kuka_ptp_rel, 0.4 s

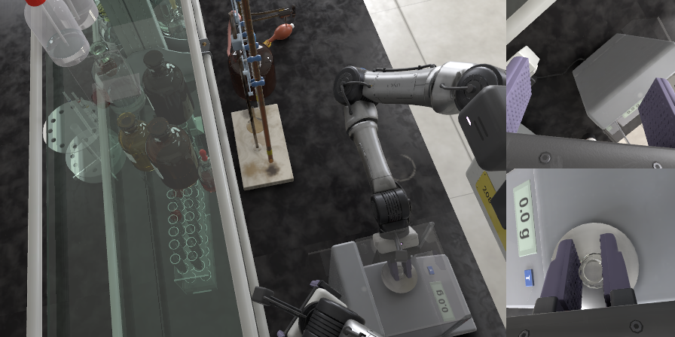R joints 37 45 -90 134 -142 43 -1, 235 -27 139, 0 72 -69, 100 0 0, 19. L joints 144 19 -146 111 150 -31 173, 496 84 456, 16 -37 -92, -75 -65 13, 94. Torso joints 508. Camera 526 268 1372, 0 -47 -88, -97 20 -11

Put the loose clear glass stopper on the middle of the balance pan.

R: PTP_REL {A1 -0.56, A2 -0.50, A3 -0.10, A4 -0.82, A5 -0.49, A6 -0.32, A7 -0.19}
R: GRIP(1.3)
L: PTP_REL {A1 0.01, A2 0.02, A3 -0.01, A4 -0.03, A5 -0.01, A6 -0.05, A7 -0.02}
